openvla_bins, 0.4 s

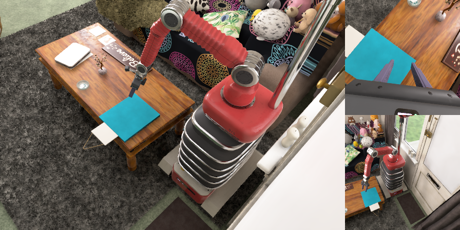R -250 -150 1757, -36 45 82, 29 -78 55, 62. Camera 1871, 7 -60 -80

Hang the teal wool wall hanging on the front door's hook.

108 101 197 122 144 163 123
